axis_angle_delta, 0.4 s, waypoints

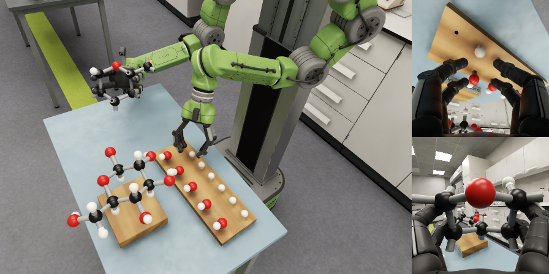R 542 -77 204, 58 70 41, 79 -62 -6, 93, tips 17 -57 146, 18 52 145, -18 54 145, -18 -50 146. L 431 145 72, 34 24 -91, -58 82 0, 38, tips 18 27 147, 18 -27 147, -18 -27 146, -18 27 146. Base. Camera 781 573 716, -47 -50 -73, -78 62 8

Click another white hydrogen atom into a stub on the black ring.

right position: 0.0 0.0 0.0; gripper: 7.8; thumb: 0.2 3.5 -0.1; index: 0.0 -5.0 -0.8; middle: 0.0 -5.1 -0.8; ring: 0.0 4.8 -0.8
left position: 0.0 -0.1 -2.6; rotation: -1.00 0.01 0.04 0.1; gripper: 1.1; thumb: 0.0 -1.3 0.0; index: 0.0 1.3 0.0; middle: 0.0 1.5 0.0; ring: 0.0 -1.4 0.0
base: 0.0 0.0 0.0
